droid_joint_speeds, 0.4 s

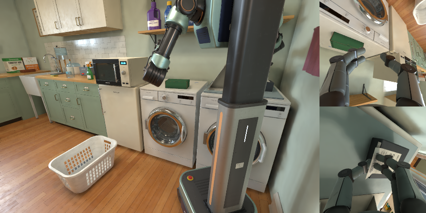R joints 33 48 44 32 -108 161, 388 -641 956, -34 8 -94, -91 23 35, 3, tips 0 -8 143, 12 15 146, -12 9 146. L joints -15 29 141 20 -79 -68, 447 261 1054, 67 -9 -74, 6 100 -7, 34, tips 0 26 145, 12 -25 146, -12 -25 147. Torso joints 822. Base. Camera -677 526 1195, 92 -20 -35, -22 -97 -3

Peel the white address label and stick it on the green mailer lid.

[0.00, 0.00, 0.00, 0.00, 0.00, 0.00, 1.00, 0.000, 0.000, 0.000, 0.000, 0.000, 0.000, 0.000, 0.000, 0.000, 0.00, 0.00, 0.00, 0.00, 0.00, 0.00, 0.73, 0.000, 0.000, 0.000, 0.000, 0.000, 0.000, 0.000, 0.000, 0.000, 0.000, 0.000, 0.000, 0.000]
